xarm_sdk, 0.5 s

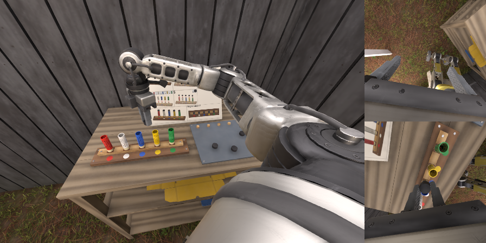R 464 -217 149, -1 0 -100, -100 3 1, 24. L 340 331 318, 0 0 -100, 0 -100 0, 110. Base. Head -44 38. Camera 102 -60 436, 57 -54 -62, -69 -72 0
right.set_servo_cartesian([463.6, -216.7, 149.3, 179.6, 0.0, -91.8])
right.set_gripper_position(188)
left.set_servo_cartesian([340.1, 330.9, 318.3, -180.0, 0.0, 0.0])
left.set_gripper_position(850)
base.move(0.0, 0.0, 0.0)
head.move(-43.9, 38.3)

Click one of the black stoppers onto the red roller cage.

right.set_servo_cartesian([523.0, -114.0, 149.3, 180.0, 0.2, -91.7])
right.set_gripper_position(1)
left.set_servo_cartesian([339.9, 331.0, 318.5, -180.0, 0.0, 0.0])
base.move(-0.1, 0.0, 0.0)
head.move(-43.8, 38.3)
